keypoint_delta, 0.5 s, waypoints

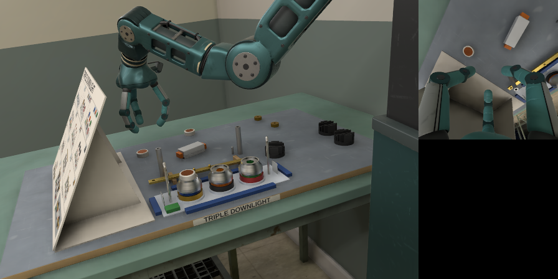R -193 269 866, 0 100 -1, 51 -1 -86, 57, tips 0 -36 153, 32 18 153, -32 18 152. Base. Camera 1219, -4 36 93, 99 11 0

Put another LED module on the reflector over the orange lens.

R467545556496500505501500497t500501500i500500500m500500500 B500500500
